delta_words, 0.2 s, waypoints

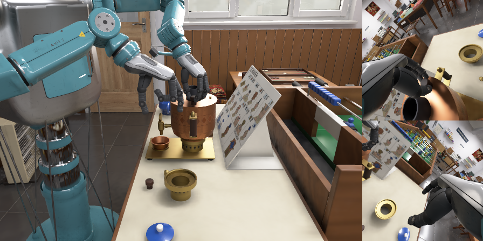R -48 240 633, 8 100 0, 99 -8 -9, 47, tips 15 4 124, 15 89 125, 6 44 74. L 38 294 877, 0 100 1, -79 -1 61, 17, tips 16 -31 124, 23 -62 125, 7 -63 125. Base. Camera 529, 0 40 92, 100 1 0

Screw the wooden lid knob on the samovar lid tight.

R right 0 open 1t500500500i500500500m500500500 L left 1 down 1 away 1 cw 22 close 15t499492498i499503499m500505499 B500500500
